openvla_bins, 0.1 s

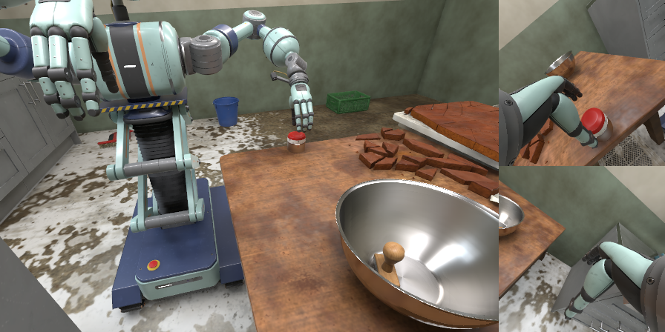R -211 -101 340, 5 85 53, 21 51 -84, 96, tips 15 -12 123, 21 106 124, 4 106 125, -13 107 122. L 163 -139 811, 6 94 35, -2 -35 94, 90, tips 15 5 125, 21 -99 126, 4 -99 125, -12 -99 122. Camera 1007, -5 -85 -53

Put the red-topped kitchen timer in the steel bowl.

128 128 128 128 128 128 255 128 128 128 128 128 128 128 128 128 128 128 128 128 136 132 128 128 128 237 128 128 128 128 128 128 128 128 128 128 128 128
